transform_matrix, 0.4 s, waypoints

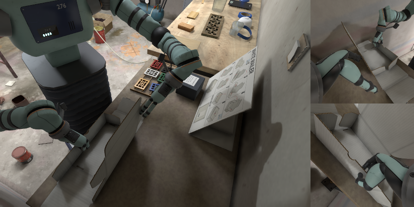R 419 -151 41, -16 -7 -98, 86 48 -17, 0, tips 15 29 90, 17 41 90, 5 38 53. L 503 109 185, -44 -14 -89, -41 91 7, 81, tips 13 10 103, 17 -88 104, 3 -90 105. Base. Camera 819 -175 665, -47 47 -75, 66 75 6
right matrix: -0.485 0.859 -0.162 0.419 0.874 0.481 -0.067 -0.151 0.021 -0.174 -0.985 0.041; gripper: 0.000; thumb: 0.015 0.029 0.090; index: 0.017 0.041 0.090; middle: 0.005 0.038 0.053
left matrix: -0.795 -0.414 -0.444 0.503 -0.397 0.908 -0.135 0.109 0.459 0.069 -0.886 0.185; gripper: 0.081; thumb: 0.013 0.010 0.103; index: 0.017 -0.088 0.104; middle: 0.003 -0.090 0.105
base: 0.000 0.000 0.000

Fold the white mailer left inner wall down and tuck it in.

right matrix: -0.487 0.857 -0.167 0.417 0.873 0.483 -0.069 -0.152 0.021 -0.179 -0.984 0.036; thumb: 0.016 0.050 0.076; index: 0.021 0.022 0.074
left matrix: -0.869 -0.436 -0.235 0.457 -0.439 0.898 -0.044 0.089 0.230 0.064 -0.971 0.189; index: 0.018 -0.089 0.104
base: 0.000 -0.001 0.000
